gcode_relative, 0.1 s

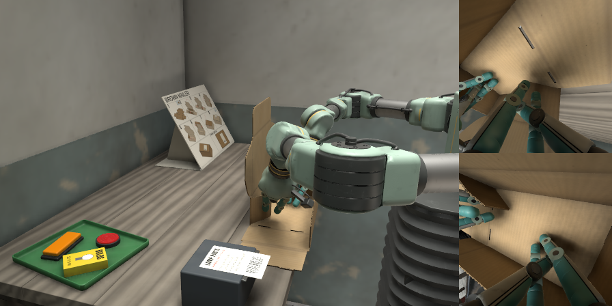R 485 -74 850, 21 45 -87, -29 -82 -49, 27, tips 0 34 130, 10 11 155, -14 8 156. L 520 53 865, 19 -43 -88, 6 90 -42, 31, tips 0 -34 129, 13 -12 156, -16 -8 156. Base. Camera 376 939 1286, 27 -92 -29, -96 -28 0

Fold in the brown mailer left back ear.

T1 G91 G1 X0.0 Y0.0 Z0.0 A0.0 B0.0 C0.0 S45.7
T1 M100 (index) 1.9 0.1 -0.1
T2 G91 G1 X-2.6 Y2.0 Z12.0 A-0.1 B0.1 C0.1 S24.2
T2 M100 (middle) 1.6 1.2 -0.9
